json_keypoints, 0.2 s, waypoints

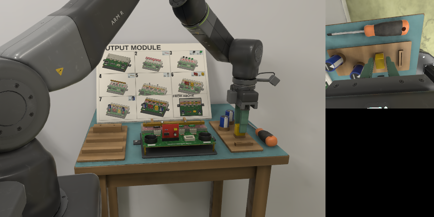R 407 -548 43, 0 0 -100, -100 10 0, 32. Base. Camera -345 -162 360, 94 -18 -30, -19 -98 0
{"arm": {"points": [406.6, -548.4, 162.8, 432.6, -550.8, 42.9, 381.3, -545.9, 42.8]}, "base": [0.0, 0.0, 0.000]}

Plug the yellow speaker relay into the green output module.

{"arm": {"points": [405.8, -548.1, 162.7, 416.2, -549.0, 42.8, 396.3, -547.1, 42.7]}, "base": [0.0, -0.1, 0.000]}
